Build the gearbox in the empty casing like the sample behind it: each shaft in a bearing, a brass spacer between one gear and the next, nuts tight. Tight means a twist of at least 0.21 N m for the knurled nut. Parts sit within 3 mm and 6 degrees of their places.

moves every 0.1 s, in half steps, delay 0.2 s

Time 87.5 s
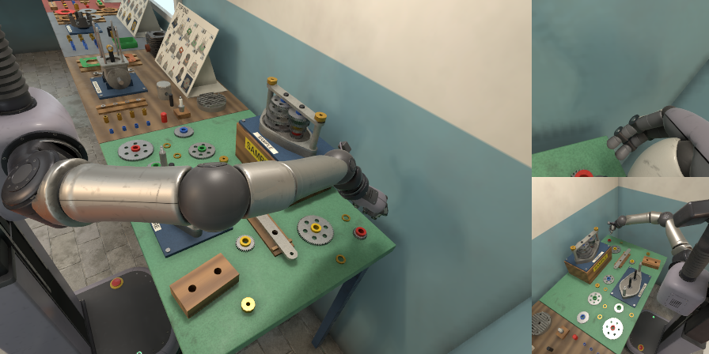C541 R581634375516591539593500462026t512520605i520559605m505559605r492534555e495572322

R502572499506510498500
R498542501
hold
hold
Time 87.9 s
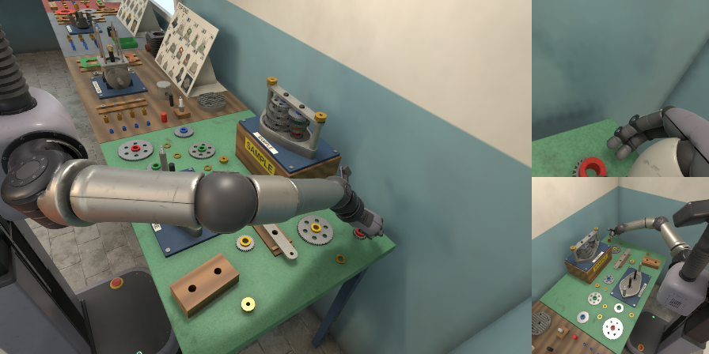C541 R582648375519589541590502456026t512520605i520559605m505559605r492534555e497578326

hold
hold
hold
hold
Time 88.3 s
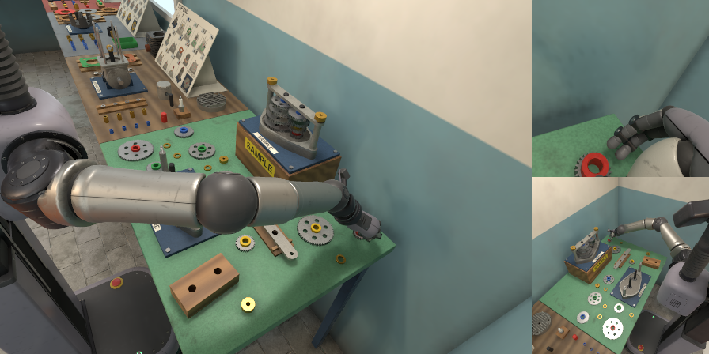C541 R582648375519589541590501456026t512520605i520559605m505559605r492534555e497578326

R496496501
hold
hold
hold
